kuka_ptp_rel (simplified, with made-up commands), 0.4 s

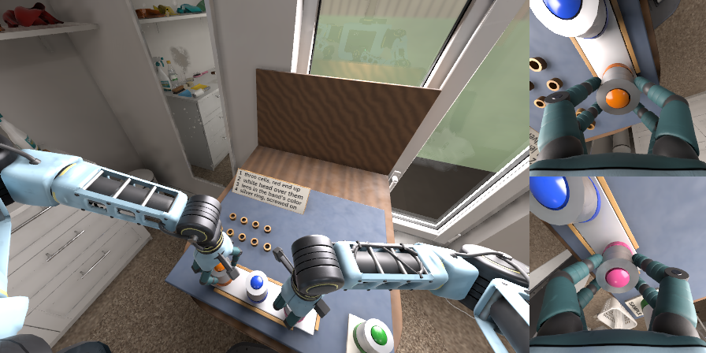R joints 58 30 -83 136 64 -102 146, 255 -51 83, 0 0 -100, 70 -71 0, 37, tips 19 -27 131, 19 26 131, -19 28 131, -19 -28 131. L joints 110 48 -127 138 -97 66 -133, 310 153 83, 0 0 -100, -77 64 0, 41, tips 19 29 131, 19 -29 131, -19 -26 131, -19 26 131. Torso joints 712. Base. Camera 135 12 596, 72 9 -69, 13 -99 0

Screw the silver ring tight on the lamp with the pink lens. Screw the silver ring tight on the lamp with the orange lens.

R: GRIP(22.0)
L: PTP_REL {A1 -0.67, A2 0.60, A3 0.40, A4 -0.05, A5 -0.36, A6 0.32, A7 11.03}
L: GRIP(43.5)
L: SET_thumb({thumb_x 0.9, thumb_y 9.8, thumb_z 1.7})
L: SET_index({index_x 0.0, index_y -15.0, index_z 2.8})
L: SET_middle({middle_x 0.0, middle_y -10.4, middle_z 1.9})
L: SET_ring({ring_x 0.0, ring_y 12.0, ring_z 2.1})
